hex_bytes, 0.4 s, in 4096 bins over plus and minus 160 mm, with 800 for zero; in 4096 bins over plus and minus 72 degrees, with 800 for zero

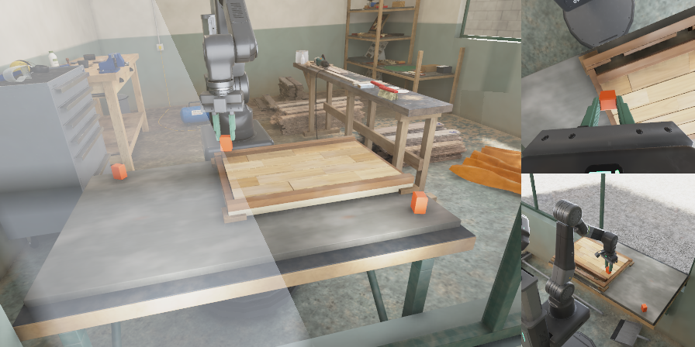R -113 304 883, -1 100 0, 100 1 -5, 29. Base. Camera 1226, -2 43 90, 100 5 0

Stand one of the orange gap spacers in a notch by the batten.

B0895A8A87F37FB689FE5800800800
